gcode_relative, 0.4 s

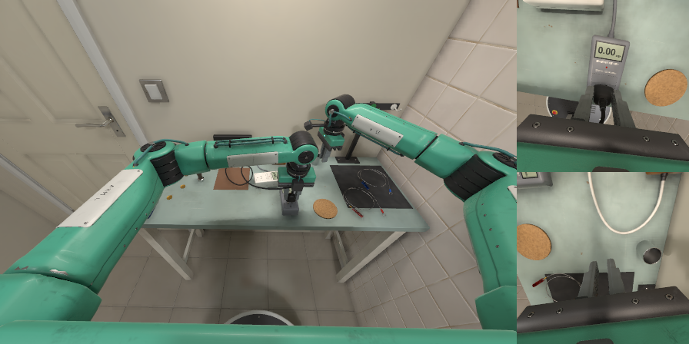R 695 -258 117, 0 0 -100, 99 15 0, 14. L 522 -110 81, 1 1 -100, 2 -100 -1, 28. Camera 139 0 562, 72 1 -69, 2 -100 0

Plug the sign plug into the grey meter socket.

T2 G91 G1 X0.0 Y0.0 Z-10.3 A0.0 B0.0 C0.0 S18.8
